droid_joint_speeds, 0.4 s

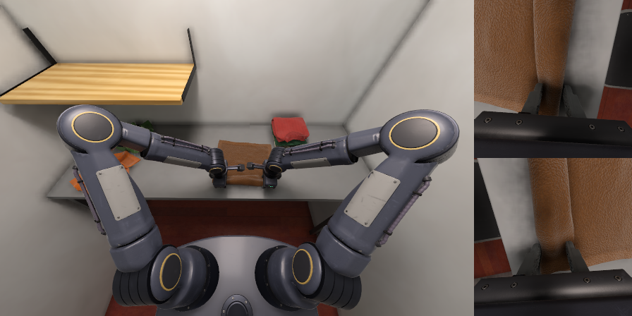R joints 13 36 30 121 -66 39 -21, 413 -128 819, 18 6 -98, 98 -4 17, 42. L joints 3 43 32 118 -71 42 -13, 416 59 820, 21 -8 -98, -98 5 -21, 34. Torso joints 461. Base. Head 0 52. Camera 47 0 1468, 61 0 -79, 0 -100 0

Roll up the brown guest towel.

[-0.13, -0.05, -0.16, 0.12, -0.42, -0.18, 0.41, 0.80, -0.09, -0.04, -0.10, 0.10, -0.31, -0.11, 0.31, 0.83, 0.000, 0.000, 0.000, 0.000, 0.00, 0.00]
